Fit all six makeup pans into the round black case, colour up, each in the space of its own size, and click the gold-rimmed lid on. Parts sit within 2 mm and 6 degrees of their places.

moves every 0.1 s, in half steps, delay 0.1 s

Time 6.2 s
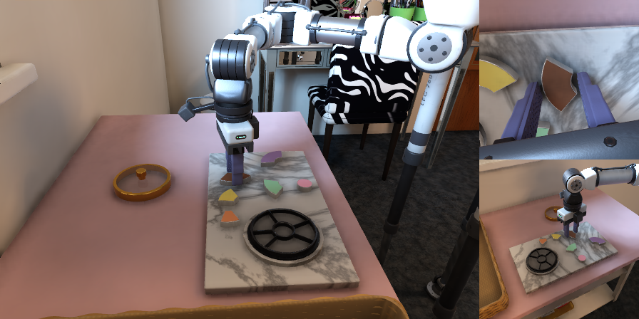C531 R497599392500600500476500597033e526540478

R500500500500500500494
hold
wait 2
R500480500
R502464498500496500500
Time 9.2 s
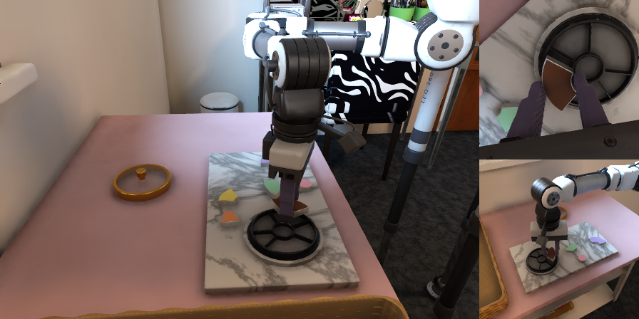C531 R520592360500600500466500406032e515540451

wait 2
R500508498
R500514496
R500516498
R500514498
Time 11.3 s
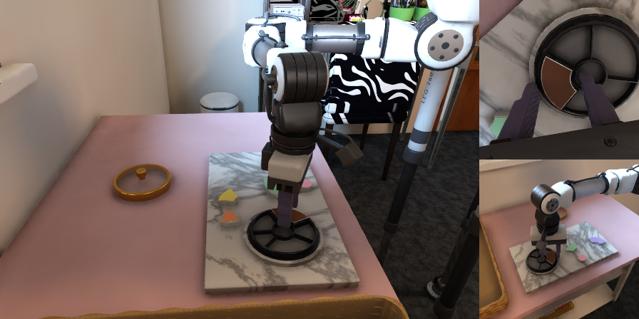C531 R519595360500600500467500405044e515542450

R434490506500460500500e500492504
R412498508500448500500e500492502
R408500509498446500500e500494500
R422506507498454500500
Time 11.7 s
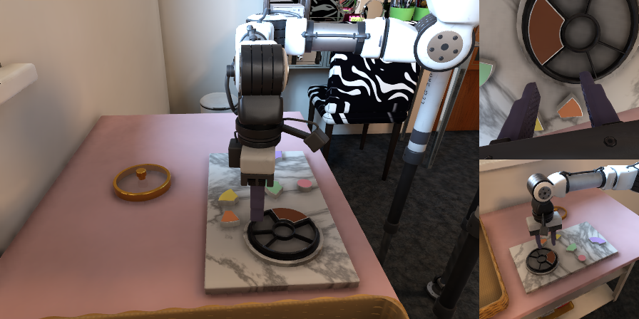C531 R502594361501600500501500400044e515540451

R450514506500470500500
R476516503500484500500
hold
R500502500
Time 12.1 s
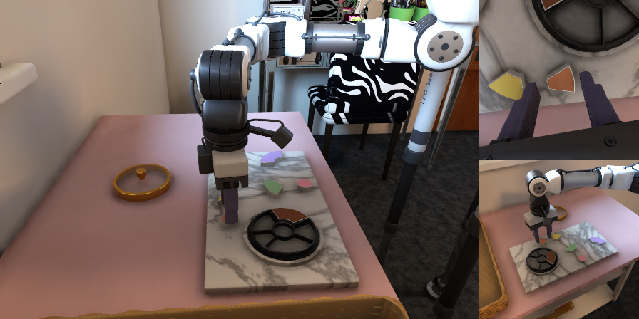C531 R495596362501600500516500401044e515542450

hold
hold
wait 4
R502510498
R502520496500500500482
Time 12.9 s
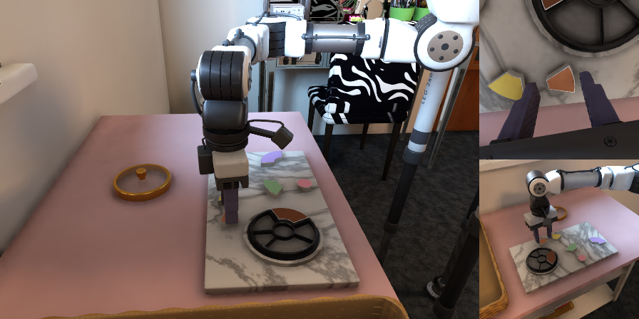C531 R495596362501600500516500401044e515542450

R500516498
hold
hold
hold
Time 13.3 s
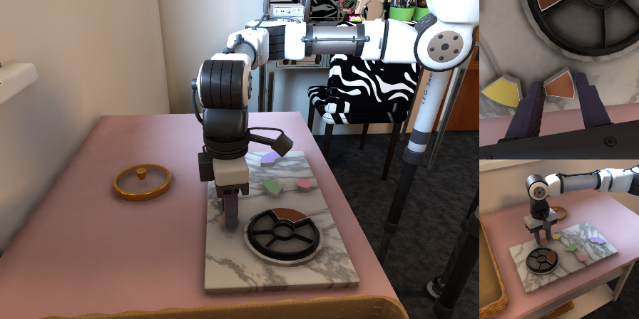C531 R495599361501600500516500401030e515543450

hold
R500500500500500500494
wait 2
R500480498
R502462498500506500500
R513464488500530502500e497476492
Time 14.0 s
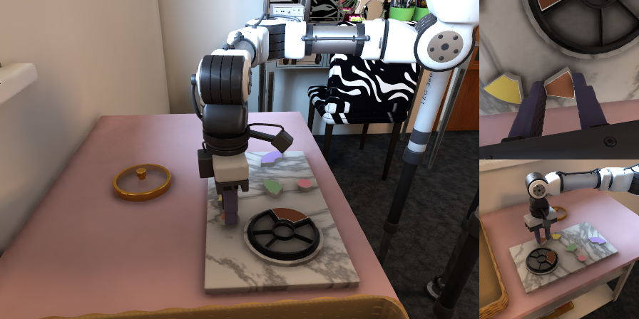C531 R495595361500600500514500401030e515542450

R524478479500556500500e496482484
R529490472502570500500
R531498470502574500500
R531502470500576500500
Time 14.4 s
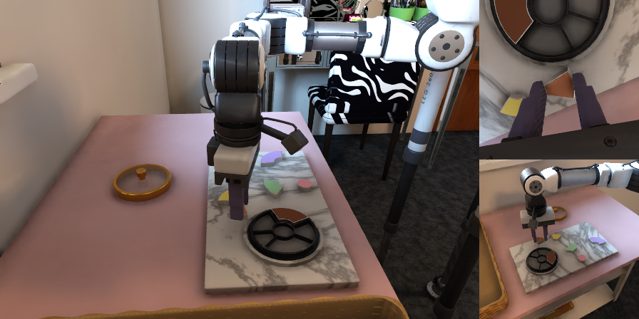C531 R500592356500600501473500404030e514539447

R531502472500578500500e495496478
R531500472500576498500
R529500472500572498500
R524502477500558500500
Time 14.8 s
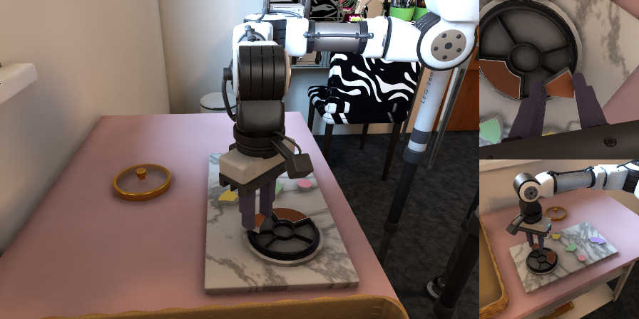C531 R508592349501600500421500439030e513540440

R516500484502540500500
R507500493500520500500
R502500500500506500500
hold
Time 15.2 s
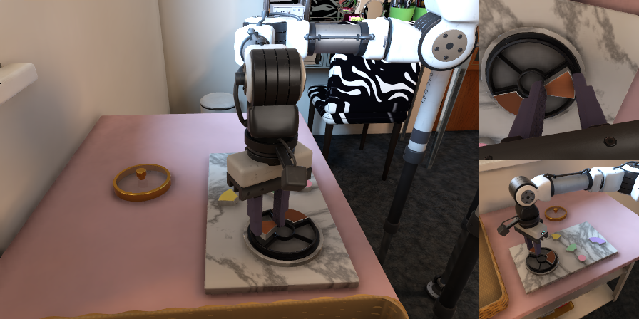C531 R510592348500600500411500454030e513540438

R500500500
R500502500500500500500
R498508500
R498514500500502500500
R498514500e500500500
